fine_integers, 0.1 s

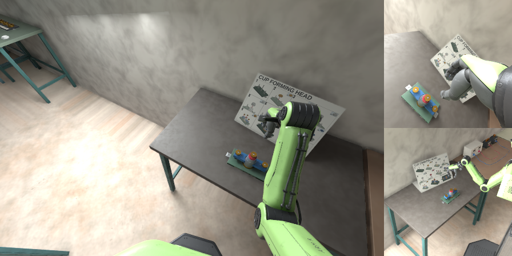R 571 -162 278, 0 0 -100, 100 -2 0, 39, tips 15 20 124, 23 74 125, 6 74 125, -10 41 66. Base. Camera 124 18 783, 60 15 -78, 25 -97 0
57073,-16181,27823,-22476,-21923,34,3938,1507,1972,12437,2338,7389,12522,591,7431,12544,-1032,4054,6625,0,0,0

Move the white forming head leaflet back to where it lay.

57079,-16196,30613,-22480,-21927,28,3948,1520,1940,12421,2361,7407,12454,587,7454,12550,-1031,4060,6631,-10,0,-1
